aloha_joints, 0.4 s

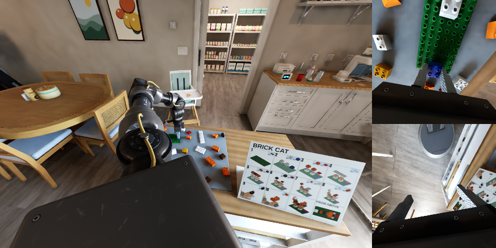R joints 126 22 -93 132 -74 32 -156, 364 -130 369, 0 0 -100, 0 100 0, 110. L joints 83 89 -117 79 -57 6 62, 291 718 43, 0 0 -100, 34 94 0, 31. Torso joints 803. Base. Head 67 39. Camera 83 79 690, 30 72 -63, 92 -39 0
[1.457, 1.547, -2.037, 1.372, -0.999, 0.105, 1.081, 0.28, 2.203, 0.389, -1.617, 2.312, -1.294, 0.558, -2.723, 1.00, 0.803, 0.000, 0.000, 0.000, 1.171, 0.679]

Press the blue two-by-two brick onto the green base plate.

[1.434, 1.534, -2.049, 1.361, -0.965, 0.115, 1.096, 0.01, 2.203, 0.388, -1.617, 2.311, -1.294, 0.558, -2.723, 1.00, 0.803, 0.000, 0.000, 0.000, 1.171, 0.679]
